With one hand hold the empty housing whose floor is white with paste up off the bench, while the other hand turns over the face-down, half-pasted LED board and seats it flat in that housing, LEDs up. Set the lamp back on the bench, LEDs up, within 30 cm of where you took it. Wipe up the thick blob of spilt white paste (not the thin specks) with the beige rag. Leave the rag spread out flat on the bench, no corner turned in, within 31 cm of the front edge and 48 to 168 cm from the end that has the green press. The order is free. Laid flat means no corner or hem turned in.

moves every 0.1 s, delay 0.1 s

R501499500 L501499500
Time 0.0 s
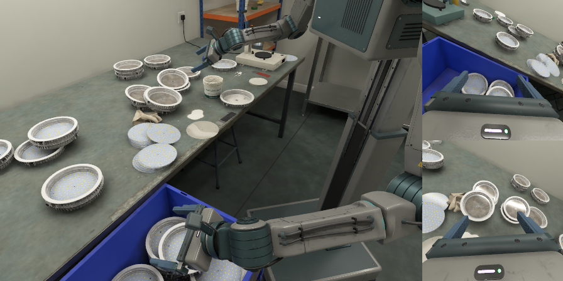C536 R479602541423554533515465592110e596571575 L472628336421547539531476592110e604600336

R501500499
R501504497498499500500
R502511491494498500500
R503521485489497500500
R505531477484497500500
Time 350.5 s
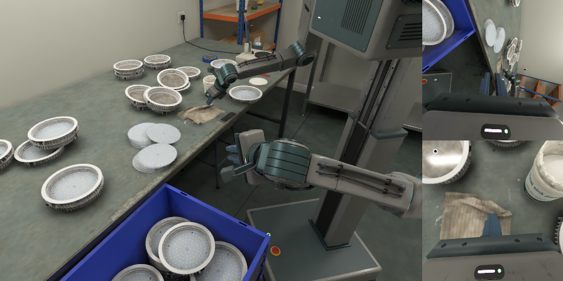C536 R493653539456583534561500579000e604594546 L511603378461551577480414547013e618602339

R500472444509496511500
R500477454507496510500
R500483466505497507500
R500490481503498505500
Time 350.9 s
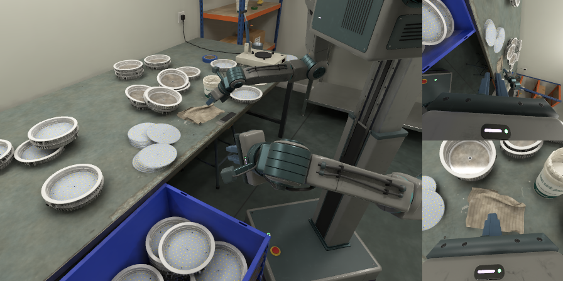C536 R493645522445574538557500582000e611602525 L511603377461551577480414547013e618602339

hold
R500498498501500501500
hold
hold
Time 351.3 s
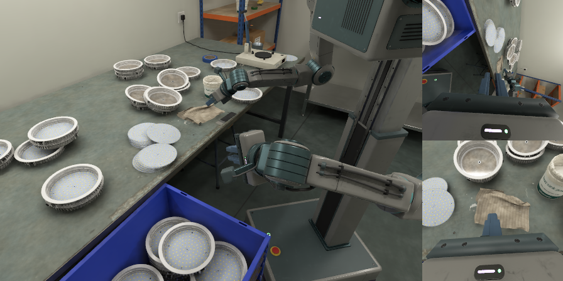C536 R493643517441571539556500583000e613603518 L511603377461551577480414547013e618602339

hold
hold
hold
hold
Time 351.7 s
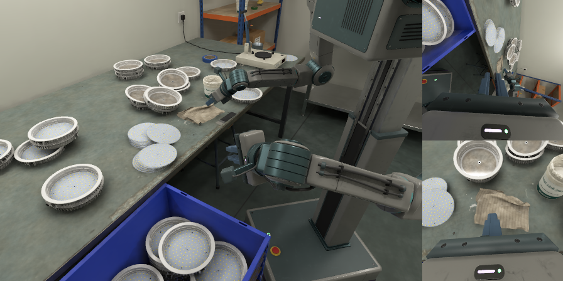C536 R493643517442571540556500583000e613604517 L511603377461551577480414547013e618602339

R501501507499500499500
R500504515498501498500
R500508529496502495500
R499512541494503493500
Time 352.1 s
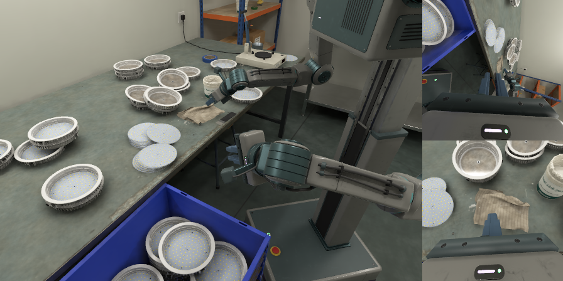C536 R493643518442572539556500583000e613603520 L511603377461551577480414547013e618602339

R499515551493504491500
R499516557492504490500
R499517558492504490500
R499517555493504490500
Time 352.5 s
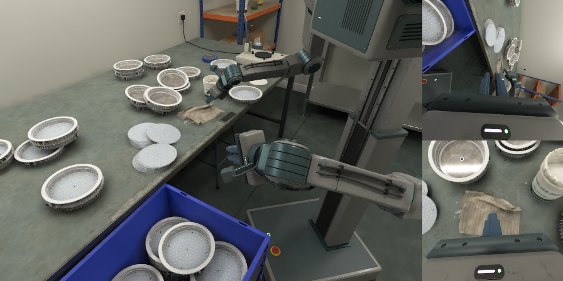C536 R492648533450579536559500581000e606598539 L511603377461551577480414547013e618602339

R499518545494504492500
R500519534495503494500
R500520520
R501520510
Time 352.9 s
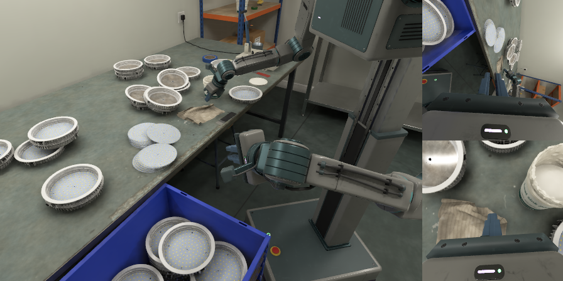C536 R492654548460586532563500578000e599589554 L511603378461551577480414547013e618602339

R501518502
R503514499
R505508496
R507504494
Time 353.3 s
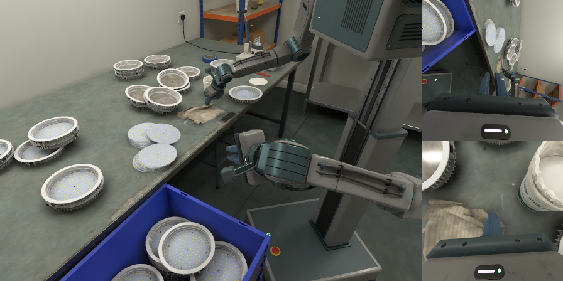C536 R492660551461587531563500578000e599590553 L511603378461551577480414547013e618602339

R509501492
R510500490
R511499489
R511499489
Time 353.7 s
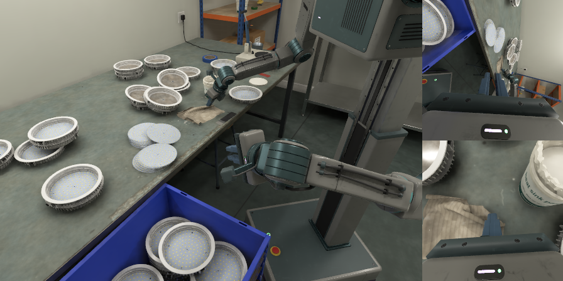C536 R494662549461587531563500578000e601591551 L511603378461551577480414547013e618602339

R512499489
R512499489
R511497490
R509495492
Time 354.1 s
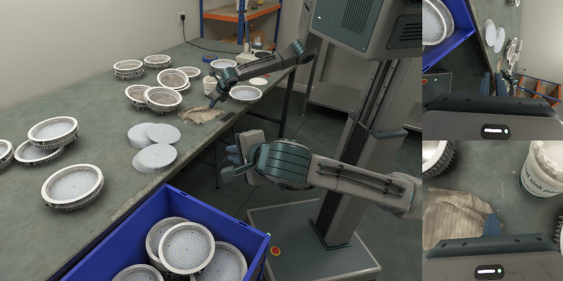C536 R497662545461587531563500578000e604592549 L511603378461551577480414547013e618602339

R507489492
R506481491501499501500
R507472485503498503500
R509466477505496506500
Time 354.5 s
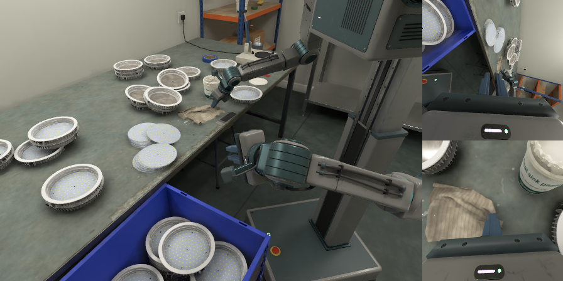C536 R500659542461586532563500578000e606592549 L511603378461551577480414547013e618602339

R511463468506495508500
R512463463507494509500
R510469467506495508500
R508476475505496507500
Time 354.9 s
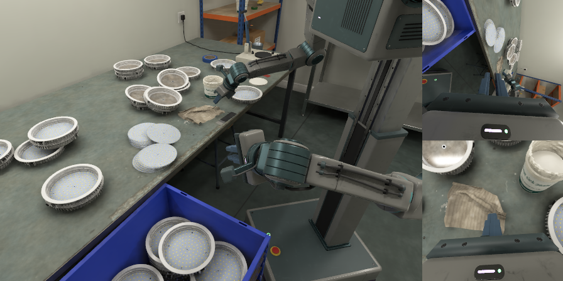C536 R503647532452581534558500581000e616594542 L511603378461551577480414547013e618602339

R505486486
hold
hold
hold
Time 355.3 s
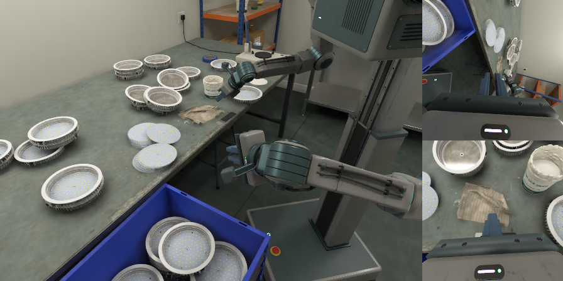C536 R505643527447577536556500583000e619595538 L511603377461551577480414547013e618602339

hold
hold
R498502505500503500500
R495506513500506500500
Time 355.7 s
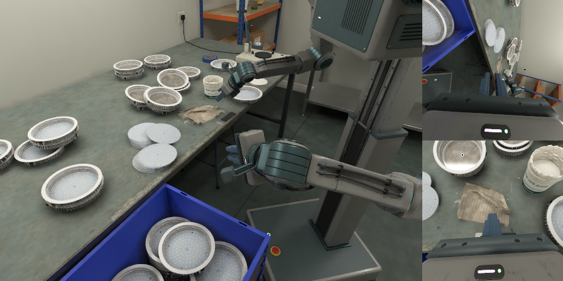C536 R505643527447577536556500583000e619595538 L511603377461551577480414547013e618602339

R489512525500511500500
R485518536500516500500
R482522541500519500500
R482524541501519500500
